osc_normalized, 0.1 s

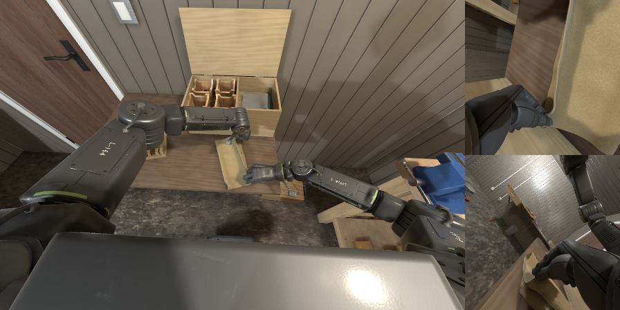R 371 -45 38, 14 53 -84, -18 85 50, 0, tips 12 38 105, 21 38 104, 5 43 107, -9 36 47, -18 35 43. L 593 10 37, 48 50 -72, -6 84 54, 0, tips 15 -34 106, 15 -43 106, 4 -35 103, -8 -36 47, -18 -35 43. Base. Head 3 57. Camera 123 2 610, 54 3 -84, 5 -100 0

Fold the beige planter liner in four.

[0.007, -0.027, -0.010, 0.013, -0.001, -0.001, 1.00, 0.000, 0.000, 0.000, 0.000, 0.000, 0.000, 0.000, 0.000, 0.000, 0.000, 0.000, 0.000, 0.000, 0.000, 0.000, 0.001, -0.011, -0.008, 0.000, 0.000, 0.000, 1.00, 0.000, 0.000, 0.000, 0.000, 0.000, 0.000, 0.000, 0.000, 0.000, 0.000, 0.000, 0.000, 0.000, 0.000, 0.000, 0.000, 0.000, 0.000, 0.000, 0.000]
